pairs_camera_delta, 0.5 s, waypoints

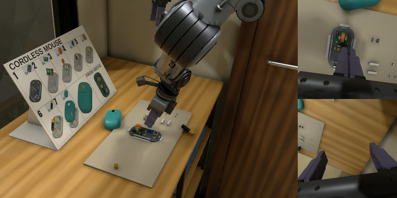R 29 -318 1248, -13 90 41, -18 -42 89, 94. L 4 76 1036, -37 72 59, 39 -45 80, 5. Base. Camera 646, 5 -86 -51

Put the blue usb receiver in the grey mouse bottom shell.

R: position x=+0 y=+0 z=+0 | L: position x=-1 y=+5 z=+1 grip=+1 | base forward=+0 left=+0 turn_left=+0.0
